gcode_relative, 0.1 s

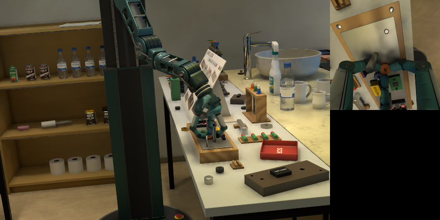R 497 281 868, 0 0 -100, -69 -72 0, 23, tips 0 -19 135, 17 10 136, -17 10 135. Base. Camera 1938 63 1373, -96 5 -26, 7 100 -7

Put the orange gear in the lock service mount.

G91 G1 X0.0 Y0.0 Z0.0 A0.0 B0.0 C0.0 S26.4
M100 (thumb) 0.0 -1.1 -0.1
